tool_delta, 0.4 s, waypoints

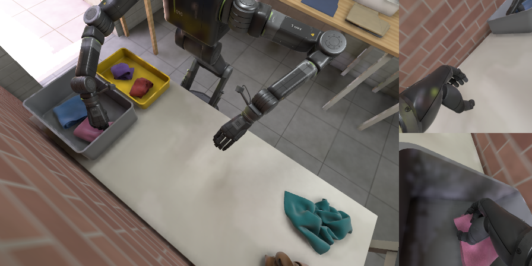R -387 870 437, -2 100 7, 34 7 -94, 26, tips 15 20 124, 15 77 125, 6 43 75, -10 40 66, -21 39 59. L 147 720 316, -16 98 -12, 79 20 58, 50, tips 15 -15 124, 21 -79 125, 4 -80 126, -13 -79 121, -27 -82 109. Base. Camera 892, 6 90 42, 100 -7 0

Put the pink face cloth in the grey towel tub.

R503495503503499486492t500504500i501493500m500500500r500500500l500500500 L500500500500500500501t500500500i500501500m500500500r500501500l500501500 B500500500
